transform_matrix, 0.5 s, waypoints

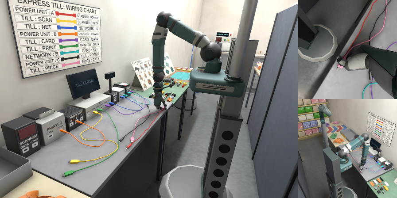R 332 -84 811, -22 -57 -79, 21 77 -61, 0, tips 51 52 112, 21 48 120, 5 37 70. Base. Camera 107 1126 1343, 24 -90 -36, -96 -28 5
matrix: -0.954 0.206 -0.219 0.332 0.296 0.769 -0.567 -0.084 0.051 -0.606 -0.794 0.811; gripper: 0.000; thumb: 0.051 0.052 0.112; index: 0.021 0.048 0.120; middle: 0.005 0.037 0.070
base: 0.000 0.000 0.000

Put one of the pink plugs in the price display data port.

matrix: -0.953 0.208 -0.220 0.332 0.298 0.769 -0.565 -0.084 0.051 -0.604 -0.795 0.825; thumb: 0.047 0.054 0.113; index: 0.021 0.048 0.121
